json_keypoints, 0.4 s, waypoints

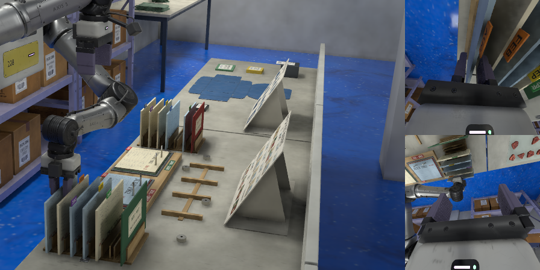R 420 -280 540, 0 0 -100, 0 -100 0, 94. L 276 -161 149, -1 0 -100, 100 1 -1, 25. Base. Camera 922 -1574 862, -17 93 -33, 98 20 6
{"right": {"points": [419.7, -280.1, 660.1, 419.7, -223.1, 540.1, 419.7, -337.1, 540.1]}, "left": {"points": [276.8, -161.2, 269.4, 298.3, -160.8, 149.3, 253.6, -161.5, 149.6]}, "base": [0.0, 0.0, 0.000]}

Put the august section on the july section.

{"right": {"points": [419.5, -279.9, 660.1, 419.6, -222.9, 540.1, 419.5, -336.9, 540.1]}, "left": {"points": [276.7, -160.7, 268.3, 286.0, -160.6, 148.3, 266.0, -160.9, 148.4]}, "base": [0.0, 0.1, 0.000]}
